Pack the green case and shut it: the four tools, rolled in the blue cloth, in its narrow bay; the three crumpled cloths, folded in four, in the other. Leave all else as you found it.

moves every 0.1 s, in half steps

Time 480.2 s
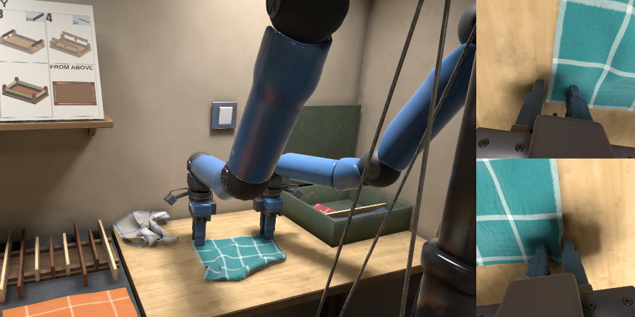C516 R531641526500600498467502594020e589567476 L480641512500600499526499403032e509566440

R501502492498500499494 L502504490498500499483
R501502492 L503504493
R502504494498500499495 L502504494498500499494
R502502494 L501504492
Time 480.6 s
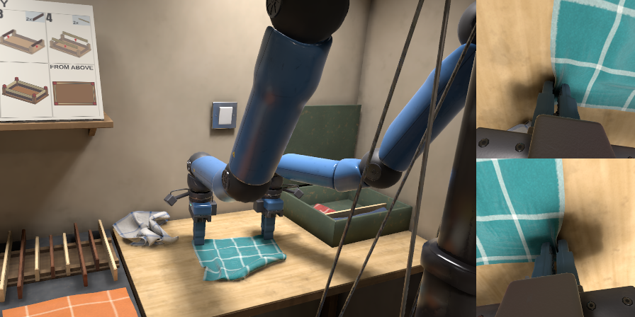C516 R531641525501600497467503594008e590567475 L480641510500600497526497404008e509567439

R502502494498500499500 L500504494498500499500
L502504494
hold
hold
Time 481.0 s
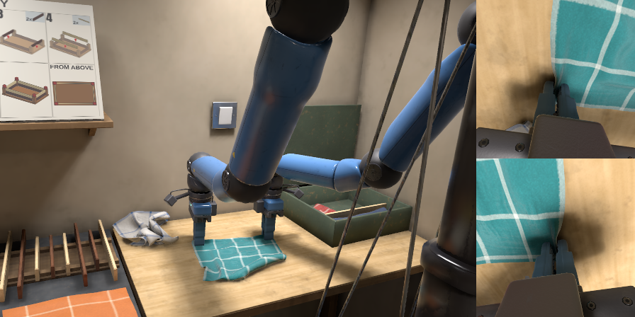C516 R531641524501600496467504594008e590568475 L480641510500600497526497404008e509567439

R503502499500500500495 L501504496498500499495
hold
hold
hold
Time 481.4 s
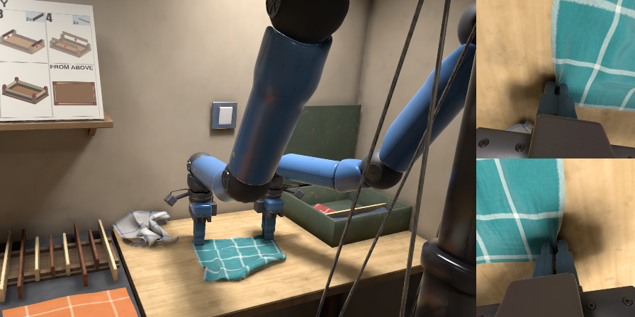C516 R531641524501600497467503594005e590568475 L480641509500600496526496404003e509567439

hold
hold
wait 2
R499488502503500503500 L501490498505498498500
R499472504507500505500 L499474497512496498500
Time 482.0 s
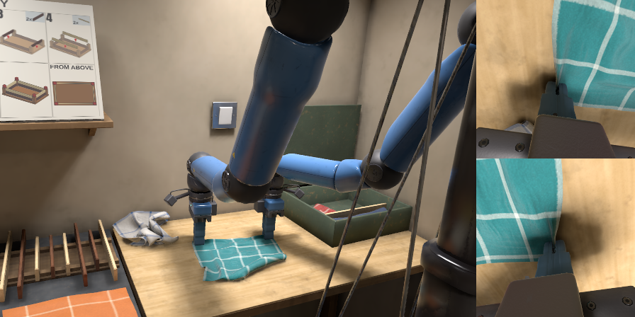C516 R531640524500600497467502594002e591568474 L481640509501600498527497404003e510568438

R497456507512500509500 L498456499516494498500
R497444507514498512500 L501444498519492497500
R498440506514496512500 L501440496519492497500
R498442506514496512500 L501440496518492499500
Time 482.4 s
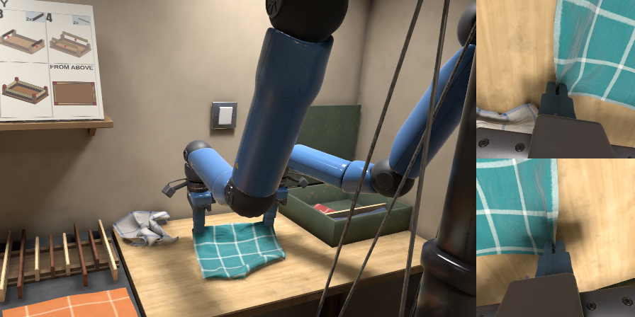C516 R531629526492599507466490593002e596571470 L480629509503599511532510406003e512571429

R497442507513496512500 L501440496518492499500
R497442507511496511500 L500442496518494499500
R500442506511496511500 L501442496517494500500
R498440506513496512500 L502442494515494500500
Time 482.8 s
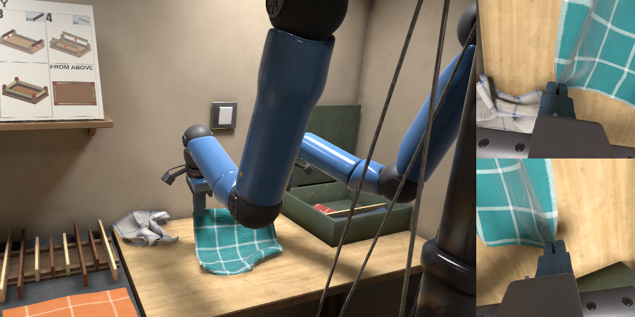C516 R530616527482597516464479591002e600573466 L481616508502597525537523410003e514574423

R499440504513496512500 L505440493515494500500
R499442504513496512500 L505442493517494500500
R499442504511496511500 L502442494516494502500
R499442502512496509500 L502442494514496501500
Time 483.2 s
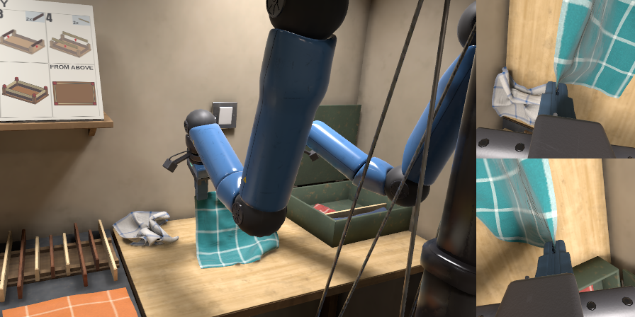C516 R530602528473593524464467587002e602574464 L481602507500593537541534415003e516575418

R500442500512498507500 L503442493513496501500
R500442500510498506500 L504442491512496503500
R503440499510496506500 L506440491514498503500
R503440497510498508500 L505440493514498503500
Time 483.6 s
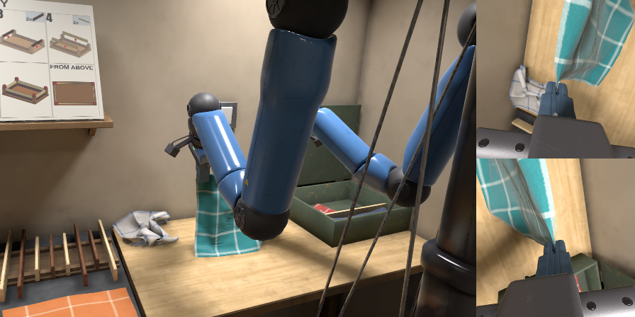C516 R530589528468589532464457583002e603574464 L482589505497589546542543420003e516576416

R502442494510498508500 L506442491512496503500
R503444493512498507500 L506444491512496503500
R502452494510498506500 L505454493510498502500
R501464496507498505500 L503466493508498501500
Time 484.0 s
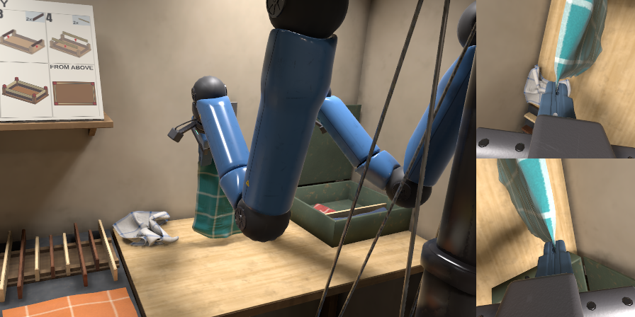C516 R531577527462584538465449579002e603574463 L483577503494584554543551425003e517576415

R501480498 L501480496
L500494500
hold
hold
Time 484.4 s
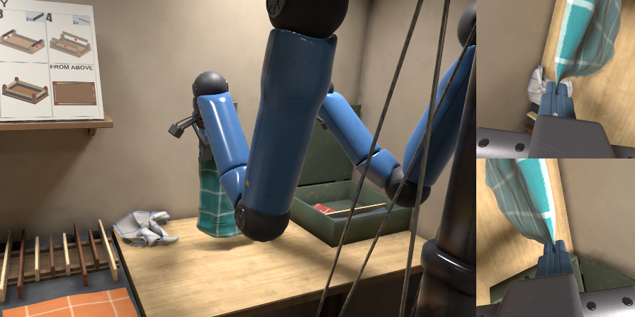C516 R531574527461584539465448578002e602574464 L484574503494583555544552427003e517576415

hold
hold
hold
hold
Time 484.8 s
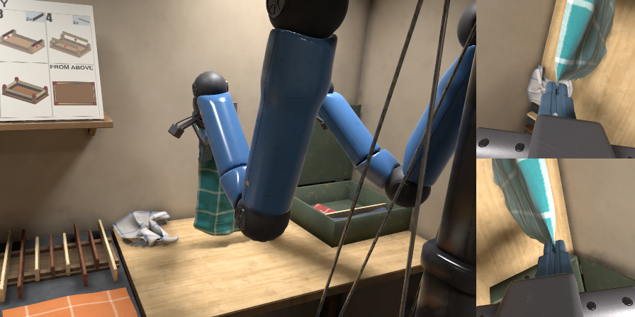C516 R531574527461584539465448578002e602574464 L484574503494583555544552427003e517576415

hold
hold
hold
hold
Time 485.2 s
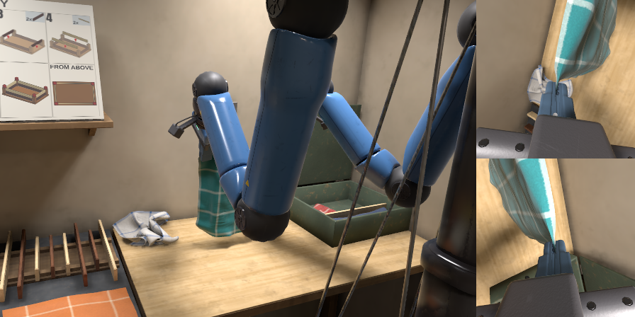C516 R531574527461584539465448578002e602574464 L484574503494583555544552427003e517576415

hold
hold
hold
hold
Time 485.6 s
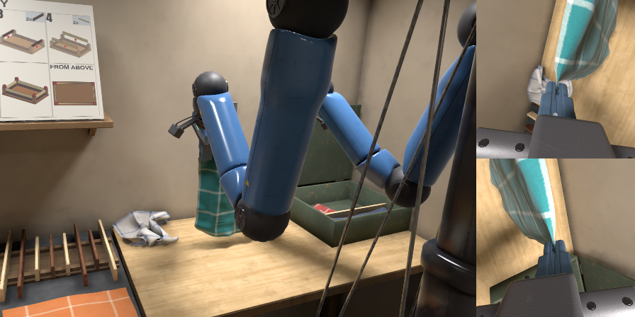C516 R531574527461584539465448578002e602574464 L484574503494583555544552427003e517576415

hold
hold
hold
hold
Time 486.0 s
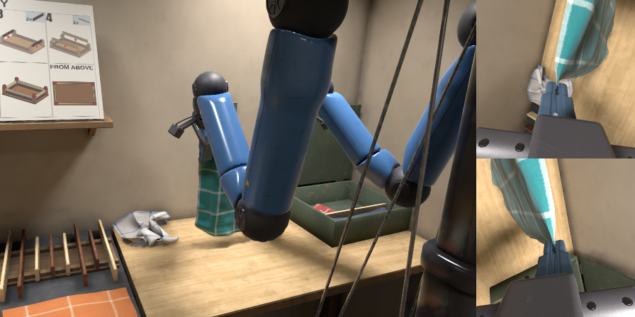C516 R531574527461584539465448578002e602574464 L484574503494583555544552427003e517576415

hold
hold
hold
hold
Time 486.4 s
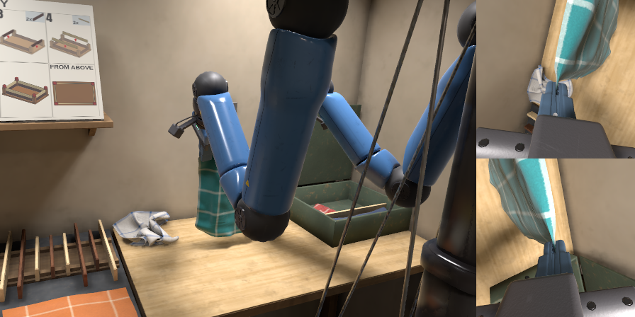C516 R531574527461584539465448578002e602574464 L484574503494583555544552427003e517576415

hold
hold
hold
hold
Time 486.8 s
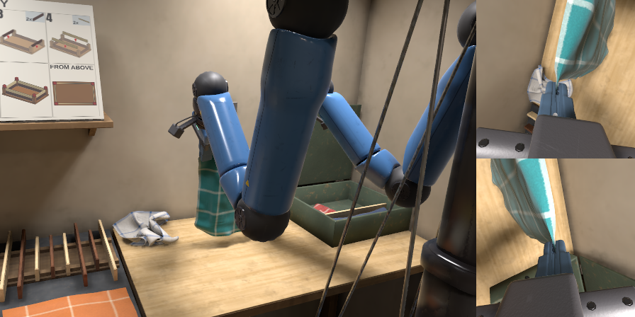C516 R531574527461584539465448578002e602574464 L484574503494583555544552427003e517576415

R501514498 L501512498
R501528496498500499500 L501528496498500499500
R504540491496500499500 L503540493496500499500
R507546488494500498500 L507546488496500499500
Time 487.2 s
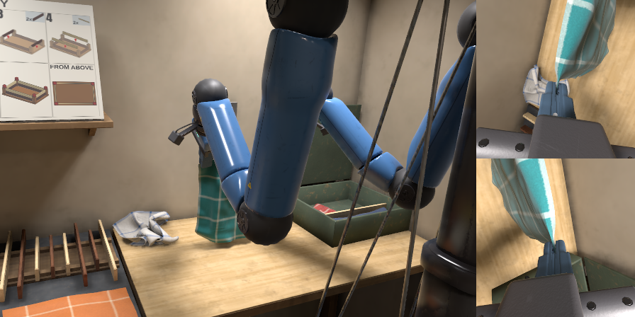C516 R531580526462584538465449579002e605575461 L484580502494584554544551426003e518576412

R509546482494498498500 L509546482496500499500
R512544477494498498500 L512544477494500498500
R516542470495500496500 L514542469494502498500
R519540464497500497500 L519538464496502499500
